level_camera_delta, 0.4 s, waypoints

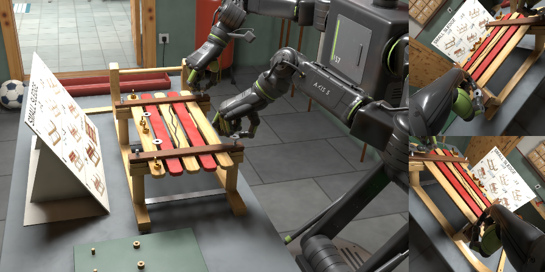R 14 533 1202, 0 100 1, -81 0 -59, 9, tips 18 30 107, 18 63 108, 7 45 63, -10 42 56, -22 42 51. L 90 534 932, 0 100 0, 100 0 -8, 9, tips 18 -30 107, 18 -63 108, 6 -45 63, -10 -42 56, -22 -42 51. Base. Camera 703, 2 49 87, 100 -4 0

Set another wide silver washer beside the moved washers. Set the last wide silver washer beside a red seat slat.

R457491477500506500491t500504498i500495498m500500500r500500500l500500500 L452491498500494500491t500495498i500505498m500500500r500499499l500500500 B500500500
